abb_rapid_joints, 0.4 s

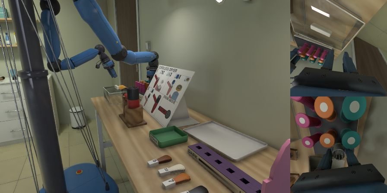R joints -7 30 59 1 -89 101, 611 -153 93, 0 1 -100, 100 -8 0, 43. L joints -16 -10 123 -1 -88 12, 444 119 174, 41 -9 -91, 7 100 -7, 30. Torso joints 785. Base. Camera -310 -1094 377, 64 72 -26, 74 -67 -3
T_ROB_R: MoveAbsJ [-6.5,30.5,59.2,0.6,-89.4,101.2], vmax, fine, tool0;
T_ROB_R: g_MoveTo 42.8;
T_ROB_L: MoveAbsJ [-15.6,-9.7,122.8,-1.2,-88.0,12.3], vmax, fine, tool0;
T_ROB_L: g_MoveTo 30.1;
Set_torso [785.4];
Set_base [0.0,0.0,0.0];

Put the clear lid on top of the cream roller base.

T_ROB_R: MoveAbsJ [-6.5,30.5,59.1,0.6,-89.3,101.2], vmax, fine, tool0;
T_ROB_R: g_MoveTo 49.7;
Set_base [0.0,0.1,0.0];
